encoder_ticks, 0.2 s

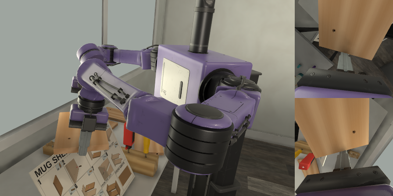R joints 82 54 104 128 40 120 -54, 420 -162 1084, 16 -3 -99, 98 -8 17, 0. L joints 95 45 90 121 50 109 -53, 441 115 1084, 17 2 -99, -98 7 -17, 0. Torso joints 846. Base. Camera 493 712 1458, -34 -88 -34, -94 33 7
2980,2662,3226,3504,2500,3417,1433,0,3124,2557,3076,3421,2614,3292,1444,0,846,0,0,2048

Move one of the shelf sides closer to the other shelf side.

2974,2656,3236,3508,2507,3405,1442,0,3118,2552,3086,3425,2621,3282,1451,0,846,-2,0,2053
